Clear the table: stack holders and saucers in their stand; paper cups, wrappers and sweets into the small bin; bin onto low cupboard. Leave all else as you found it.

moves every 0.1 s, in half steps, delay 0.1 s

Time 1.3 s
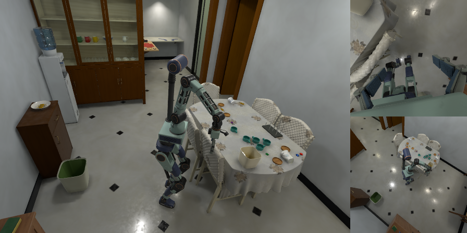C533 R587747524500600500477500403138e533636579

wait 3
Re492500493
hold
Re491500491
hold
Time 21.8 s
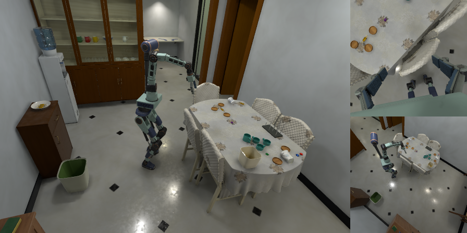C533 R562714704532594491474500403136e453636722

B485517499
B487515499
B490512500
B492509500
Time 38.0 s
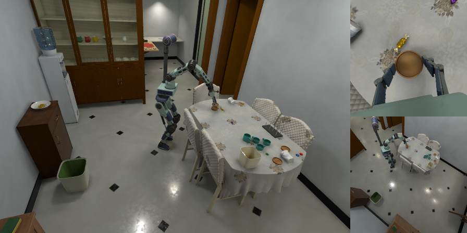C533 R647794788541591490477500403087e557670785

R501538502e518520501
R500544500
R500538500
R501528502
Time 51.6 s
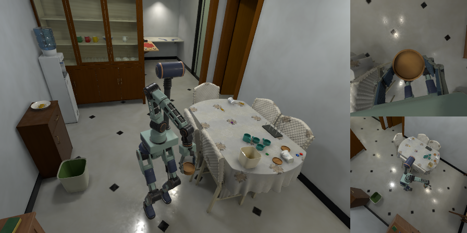C533 R540744462511598483416500446087e472638532

B566491517
B565491517
B564491516
B561491516
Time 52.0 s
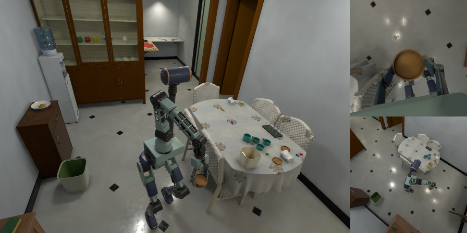C533 R557744439512598483419500442087e486638504

B558491515
B554492514
B551492513
B549493513
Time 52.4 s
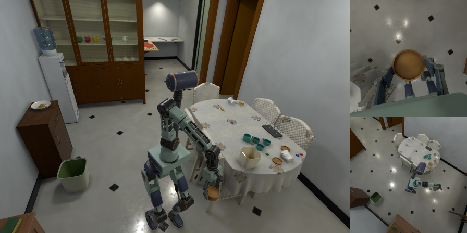C533 R573744420513598484421500438087e499638481

B546493512
B542494511
B537494510
B533495509
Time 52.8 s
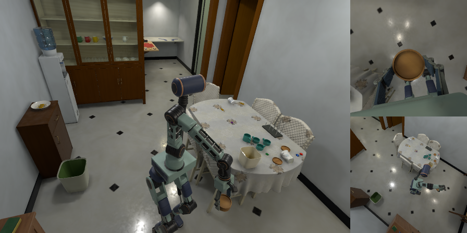C533 R586744405513598484424500435087e510638463

B529496507
R498498501499500498500 B526496506
R500500500 B522496506
B517497505
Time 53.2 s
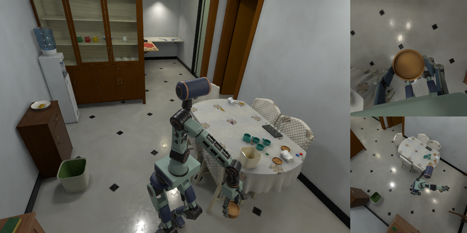C533 R595744396514598484425500434087e518638452

B512498503
B508499502
hold
B503500502
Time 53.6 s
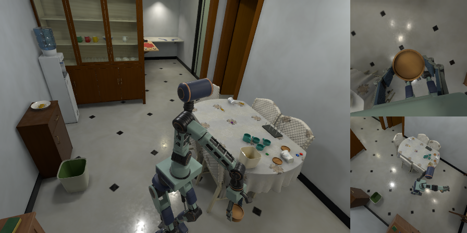C533 R598744393514598485426500433087e521638447

B506500505
B513499509
B519499514
B524499518
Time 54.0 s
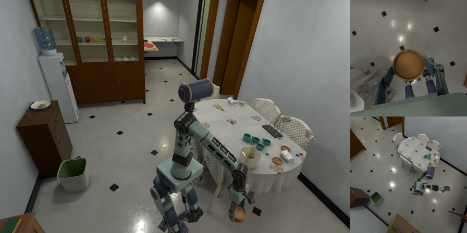C533 R602744392515598485427500432087e524638445

B529499523
B535498527
B540498530
R500500500 B545498534
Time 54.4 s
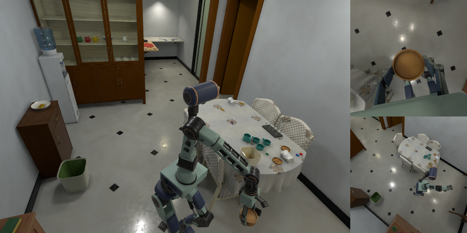C533 R617744387516598486432500427087e534638436

B549499537
B553499541
B557499544
B560498546
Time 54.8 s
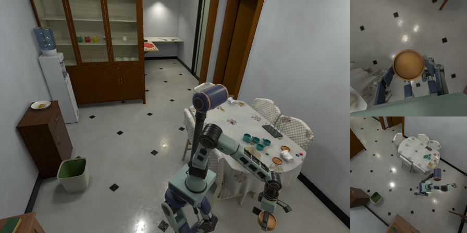C533 R642744383517598488441500419087e553638422

B564498549
B566499551
B568499552
B570499554
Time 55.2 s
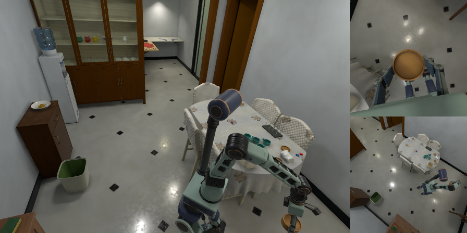C533 R674744381519598491454500411087e579638407

B573499556
B573499556
B573499556
B574499557
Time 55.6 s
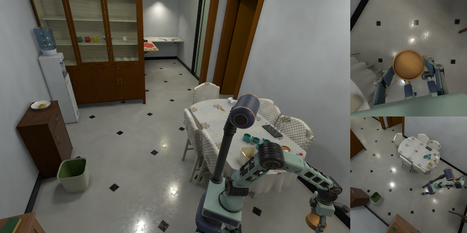C533 R710744385520598494470500405087e612638395

B573499556
B572499555
B571499554
B570499554
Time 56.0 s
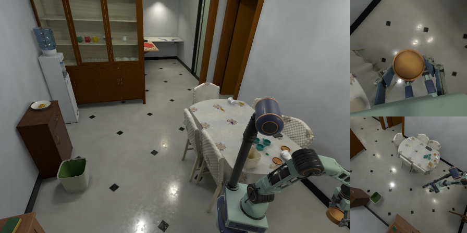C533 R745744395521598497486500401087e647638388

B568499552
B565499550
B562499548
B558498545
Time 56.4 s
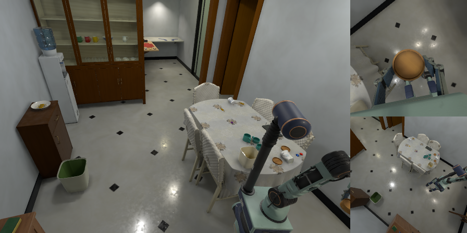C533 R775744410521598501502500400087e680638387

B555498542
B551498539
B546499535
B541499532
